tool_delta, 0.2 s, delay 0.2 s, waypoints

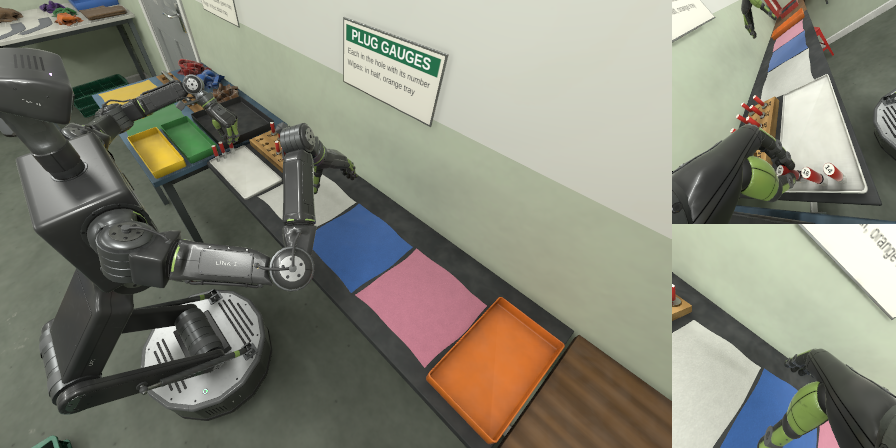R -24 616 702, 0 100 0, 77 0 64, 96, tips 15 -12 123, 21 106 124, 4 106 125, -13 107 122, -28 104 102. L -433 720 1071, 0 100 0, -90 0 43, 5, tips 16 -36 124, 23 -52 124, 6 -59 126, -10 -40 59, -21 -40 53. Base. Camera 794, -1 75 66, 100 1 0

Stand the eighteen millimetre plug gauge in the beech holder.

R499500500500500500500 L500500475499499500495t500490496i499503499m499509496r500499499l500500499 B501499500
